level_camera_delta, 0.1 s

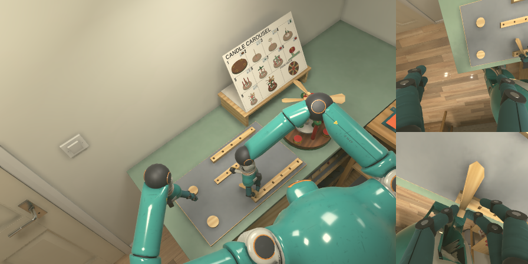R 63 1203 512, 13 98 -16, 40 9 91, 23, tips 0 -14 146, 12 41 146, -12 11 147. L -218 972 371, -1 100 0, 93 1 38, 126, tips 0 75 145, 12 -74 147, -12 -74 147. Base. Camera 1286, -12 82 56, 99 14 0

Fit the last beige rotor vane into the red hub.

R499457501500500500497t500501500i500500500m500499499 L500500500 B500500500
